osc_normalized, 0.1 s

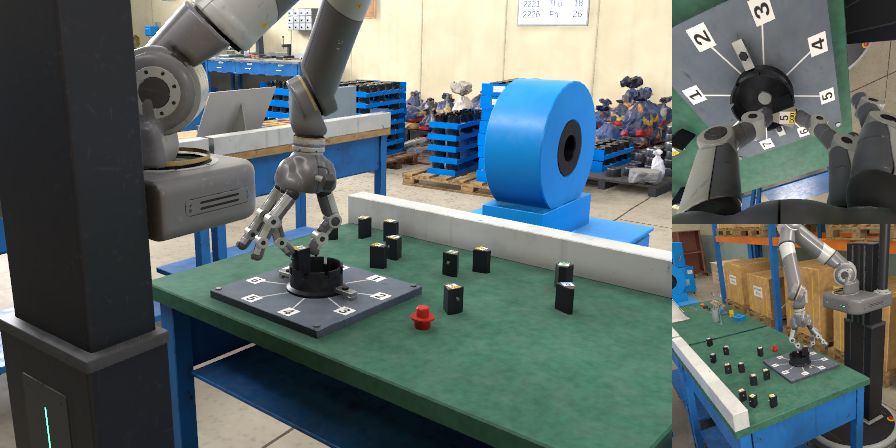R 391 47 108, -9 4 -100, -89 44 10, 26, tips 0 -26 176, 30 96 176, 0 24 177, -30 105 172. Base. Camera -590 -865 512, 74 62 -26, 64 -77 -1

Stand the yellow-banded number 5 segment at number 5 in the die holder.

[0.003, 0.001, -0.014, 0.000, 0.000, 0.000, 0.84, 0.000, 0.000, 0.000, 0.000, 0.000, 0.000, 0.000, 0.000, 0.000, 0.000, 0.000, 0.000, 0.000, 0.000, 0.000]
